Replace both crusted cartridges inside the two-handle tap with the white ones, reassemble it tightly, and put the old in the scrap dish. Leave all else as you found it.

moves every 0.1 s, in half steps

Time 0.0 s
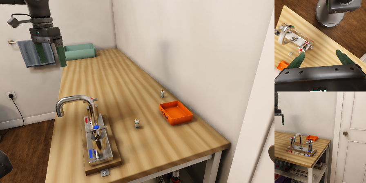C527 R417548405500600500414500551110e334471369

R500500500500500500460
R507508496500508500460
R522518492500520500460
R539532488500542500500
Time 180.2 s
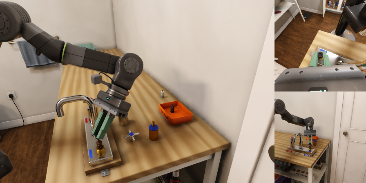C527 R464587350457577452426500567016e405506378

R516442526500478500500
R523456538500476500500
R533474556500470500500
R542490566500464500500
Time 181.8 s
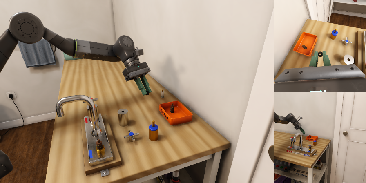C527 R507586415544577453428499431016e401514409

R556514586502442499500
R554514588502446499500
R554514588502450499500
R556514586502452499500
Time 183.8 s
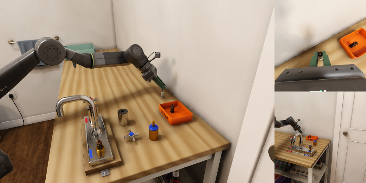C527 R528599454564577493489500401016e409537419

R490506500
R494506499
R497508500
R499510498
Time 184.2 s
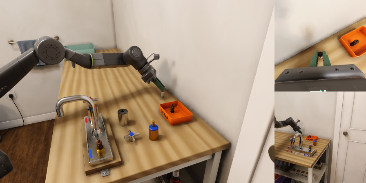C527 R527601454564577493489500401016e409537420

R499508498
R496508498
R496506498
R497500500
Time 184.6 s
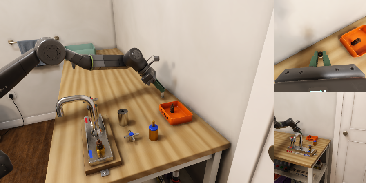C527 R527603454564577493489500401016e409537420

hold
hold
R497500500500500500515
hold
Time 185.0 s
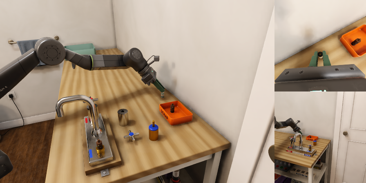C527 R527603454564577493489500401016e409537420

hold
hold
hold
hold
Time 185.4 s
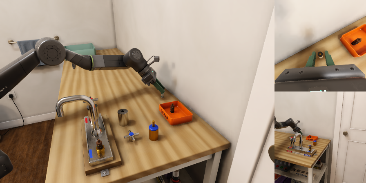C527 R527603454564577493489500401031e409537420

hold
R497474497
R496452495
R489436486500510500500
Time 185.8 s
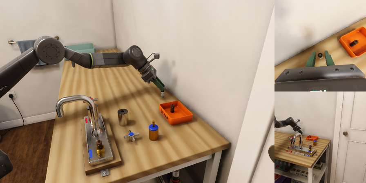C527 R527598454564577493489500401031e408535419

R480434473500520500500
R467440447500528500500
R453452425501534502500
R444466411501540502500
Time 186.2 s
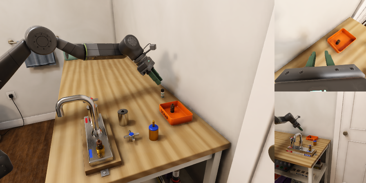C527 R521586443561577481470501405031e404524415

R442476408500546503500
R441480406500552503500
R439480405501556502500
R438480403501558502500
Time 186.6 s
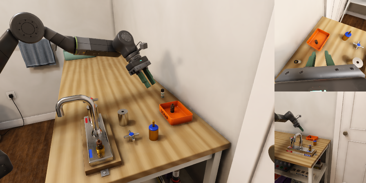C527 R509581422549578461437501422031e399513409

R439482405500560503500
R438482406501562504500
R438480406503562503500
R439480405503564500500
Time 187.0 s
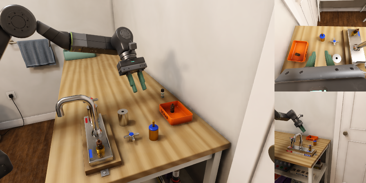C527 R496577402526579445409501458031e398508403

R439482405501564502500
R438482406501562502500
R438482406503562500500
R438480406503560500500
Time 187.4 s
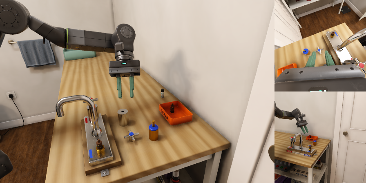C527 R483574381499580441400501503031e398504394

R439480408501558502500
R442482411501554502500
R444490414503548500500
R450506424503542500500
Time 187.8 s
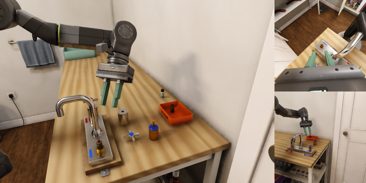C527 R471571361476581447409500542031e397499383

R459524438502534499500
R469552456500530500500
R477570469500528500500
R490586485500524500500
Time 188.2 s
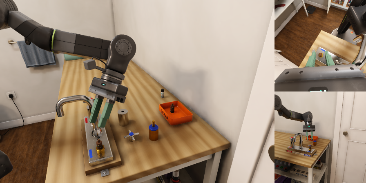C527 R465581351464582455422500563031e400500377

R495590494500516500500
R497574500502508499500
R497546500502502499470
R497520500
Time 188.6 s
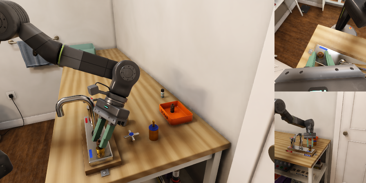C527 R464597350460582459428500569031e405506377

R497506500500500500500
hold
hold
hold
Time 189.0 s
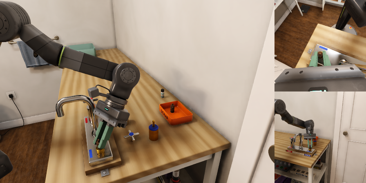C527 R464598350460582458428500569016e406507377

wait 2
R498488501
R498476501
R498462501
R497446500
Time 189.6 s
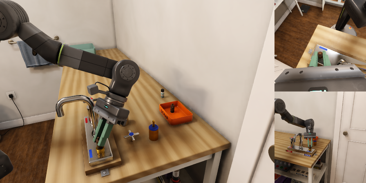C527 R464594350461582459428500569016e405505376

R498428501499490498500
R503424503500482500500
R509428508498476501500
R520436515498472501500
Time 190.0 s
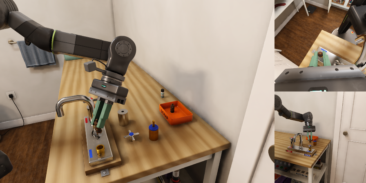C527 R466578351467582453418500558016e399500377

R534450526500470500500
R546470534500468500500
R560492544500460500500
R569506552500452500500
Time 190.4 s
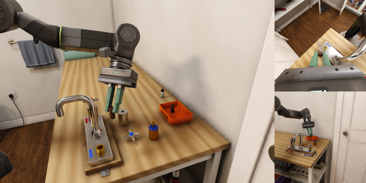C527 R478573360481582446406500533016e400501382

R576516557500444500500
R581522560499440498500
R582522562500436497500
R584522563502434499500
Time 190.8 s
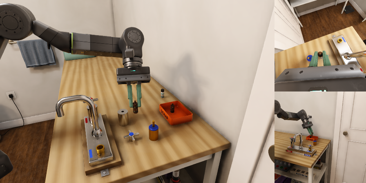C527 R496578373507582443401499488016e404508390

R584522560502436499500
R585524562500436497500
R584522563500436497500
R582522565502440499500
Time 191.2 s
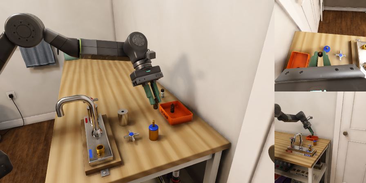C527 R514583388532582452417499444016e407515395

R584522563502444499500
R582524562502448499500
R576530557502454499500
R568536550500462497500
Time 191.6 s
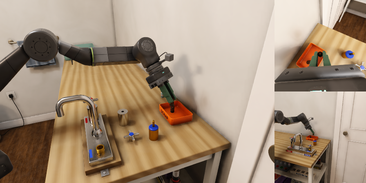C527 R531589401547582467443499418016e414527399

R546538534500472497500
R525534518502484499500
R508516506502492499500
R501504502
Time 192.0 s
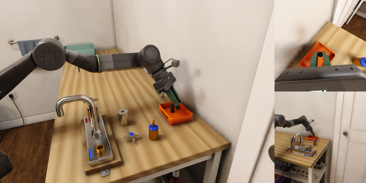C527 R537595405551582472452500412016e418536401

hold
hold
R496514498
R496530498
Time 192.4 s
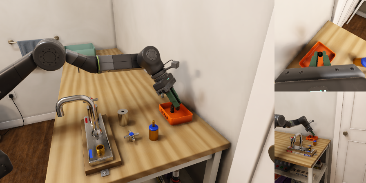C527 R537598405551582472452500412016e418536401

R497540497
R499540498
R497532500
R497520500
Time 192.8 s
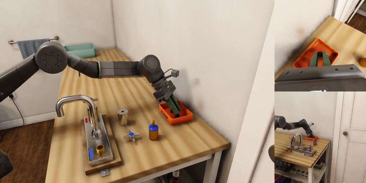C527 R537606405551582472452500412016e419539401

hold
hold
R497498500
hold
R497498500500500500515
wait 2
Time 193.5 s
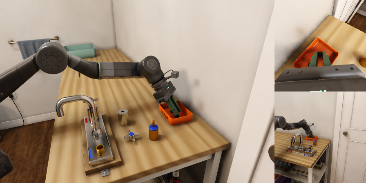C527 R537606405551582472452500412022e420539401

hold
hold
hold
R496478498
R497458500
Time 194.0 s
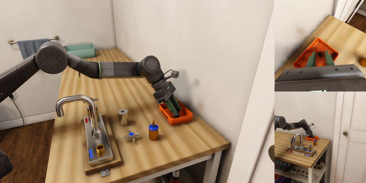C527 R537605405551582472452500412031e419539401

R496446501
R497450505
R494456518500496500500
R491466536499492498500
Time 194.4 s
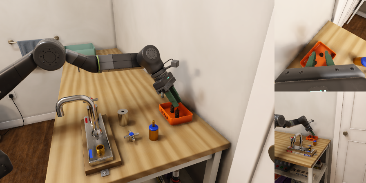C527 R537595407551582473453500412031e418536401

R484476560499486496500
R483488579499482496500
R480496589499480496500
R481500596499476496500
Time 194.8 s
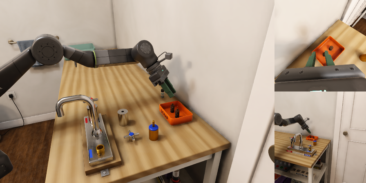C527 R533592423556580479465500406031e414533407

R481500599498474494500
R479504597498474494500
R478508593499478496500
R482508585502482496500
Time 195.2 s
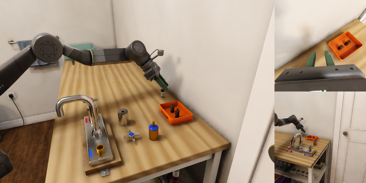C527 R529594444562578489482500402031e409533415

R487512563502486496500
R489514537500492497500
R493510516
R497502505
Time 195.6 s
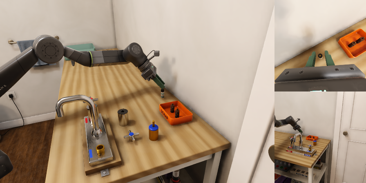C527 R527597454564577493489500401031e408535419

hold
hold
R496520498
R496540498
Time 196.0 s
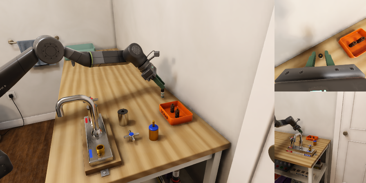C527 R527598454564577493489500401031e408536419

R497546500
R497538500
R497522500
hold
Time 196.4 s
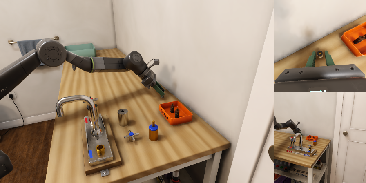C527 R527607454564577493489500401031e409539420

hold
R497498500500500500470
R497498500
hold
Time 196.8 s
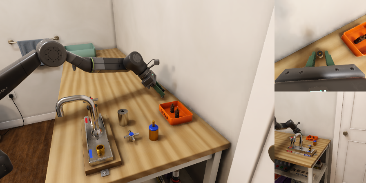C527 R527607454564577493489500401031e409539420

hold
hold
hold
hold
hold
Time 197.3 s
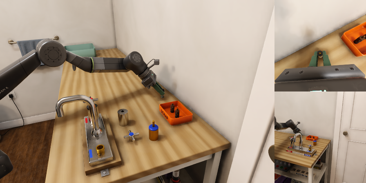C527 R527607454564577493489500401016e409539420

R495480494500502500500
R490464485500508500500
R475458464500518500500
R460464439500528500500
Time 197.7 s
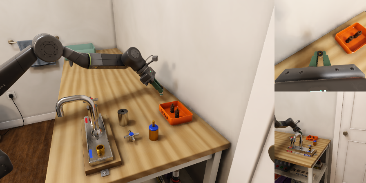C527 R524601448563577487480500402016e408533419

R449472420500538500500
R443482409500548500500
R441486406498554501500
R439488405498560501500
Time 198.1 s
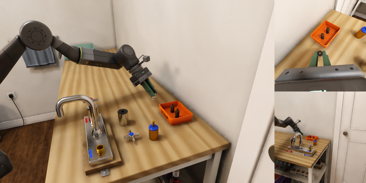C527 R512597429554577466446500416016e403521413

R439488405500564500500
R441488404500566500500
R438488403498570501500
R438490406498572501500
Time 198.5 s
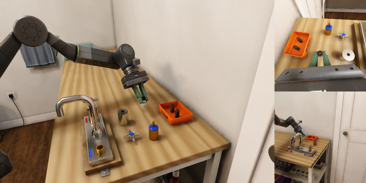C527 R500595408531577444412501452016e402517409

R439490405498572501500
R439488405501572502500
R438488406501570502500
R436488407500568500500
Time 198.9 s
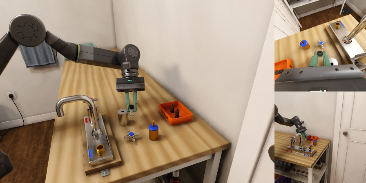C527 R487592387499577436400500503016e405515402

R436490407498566501500
R439490408500564503500
R439490408501560502500
R439490408500554500500
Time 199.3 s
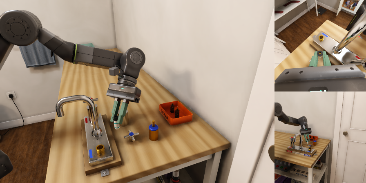C527 R474590367470577443412500547016e407512391

R442490411500546500500
R448496418500538500500
R460504439500526500500
R474510462500516500500
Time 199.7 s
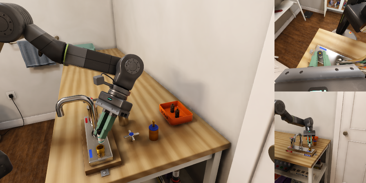C527 R465591351457577453426500567016e406508379

R487508485500508500500
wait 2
R497498500
hold
R499502498
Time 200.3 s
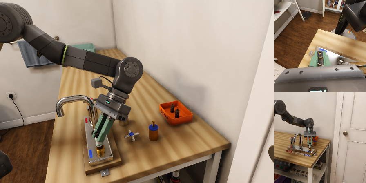C527 R464592350456577454428500569016e406508378

R499506498
R499510498
R497510500
R497510500
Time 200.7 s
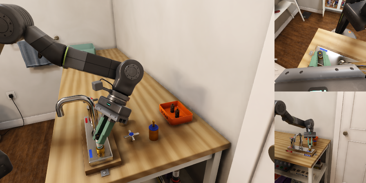C527 R464594350456577454428500569016e407508378

R497510500
R497510500
R497512500
R497514500
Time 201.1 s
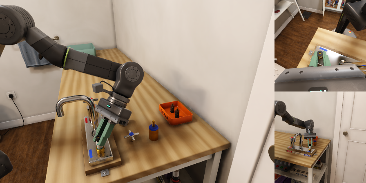C527 R464595350456577453428500569016e408509378

R497516500
R497518500
R497518500
R497516500
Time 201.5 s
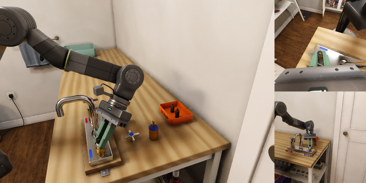C527 R464597350455576453428500569016e409510378

R497520500
hold
R497522500
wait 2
R497510500
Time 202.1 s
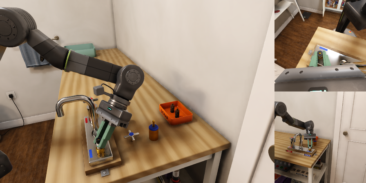C527 R464597350455576453428500569016e409511378

R497500500
R497496500
hold
hold
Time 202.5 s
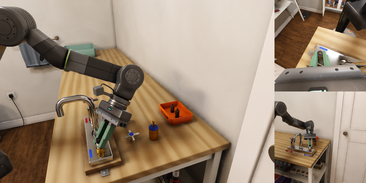C527 R464597350456577454428500569016e408510378

R497496500500500500515
hold
hold
hold
